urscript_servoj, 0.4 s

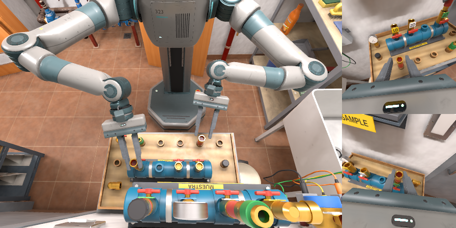R joints 102 36 -99 111 -129 66 75, 748 -106 202, 74 16 -65, 22 -98 0, 27. L joints 77 44 -81 139 -144 90 81, 599 141 116, 73 -14 -66, -18 -98 0, 46. Torso joints 686. Base. Camera 835 49 796, -43 -6 -90, -5 100 -4
servoj([1.7854, 0.6230, -1.7200, 1.9422, -2.2510, 1.1479, 1.3071]) # right
rq_move(202) # right
servoj([1.3493, 0.7608, -1.4187, 2.4201, -2.5191, 1.5664, 1.4110]) # left
rq_move(164) # left
set_torso([0.686])
set_base([0.000, 0.000, 0.0000])

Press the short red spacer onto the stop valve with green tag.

servoj([1.7266, 0.6199, -1.7347, 1.9387, -2.3058, 1.1366, 1.3233]) # right
rq_move(222) # right
servoj([1.3489, 0.7601, -1.4189, 2.4164, -2.5186, 1.5640, 1.4092]) # left
set_base([0.000, 0.000, 0.0001])
